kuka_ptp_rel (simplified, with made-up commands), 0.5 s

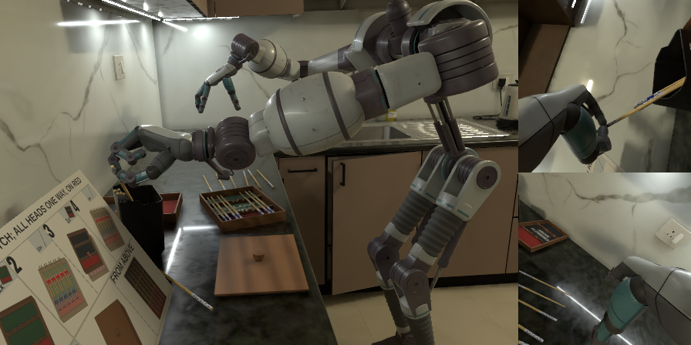R joints 74 65 -40 121 -124 82 -135, 676 -332 1066, 0 0 -100, 100 0 0, 119, tips 21 -14 152, 30 130 154, 6 130 154. L joints 111 62 -107 83 -54 -23 104, 962 485 1052, 84 30 -45, -53 62 -58, 0, tips 24 -47 133, 28 -68 135, 9 -55 81. Torso joints 470. Base. Camera 814 1361 1284, -16 -95 -28, -98 18 -4

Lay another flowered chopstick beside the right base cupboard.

L: PTP_REL {A1 10.35, A2 0.56, A3 -7.29, A4 -1.98, A5 14.33, A6 5.56, A7 -9.30}
L: GRIP(0.4)
